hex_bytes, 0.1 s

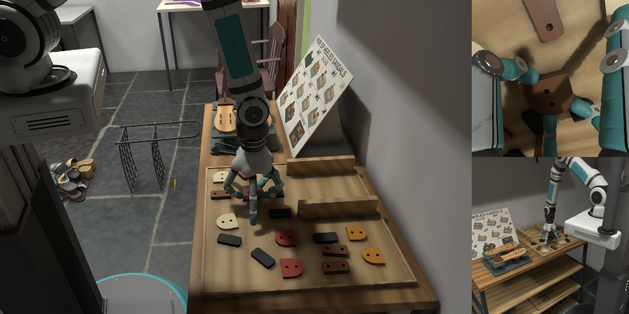R 21 606 715, 0 100 0, 96 0 27, 51, tips 0 -35 137, 98 -32 141, 20 26 134, -20 27 134, -97 -32 141. Base. Camera 1442, -2 56 83, 100 4 0

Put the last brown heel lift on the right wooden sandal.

8AD83D75D802801761C50800800800800800800800800800800800800800800800800800800
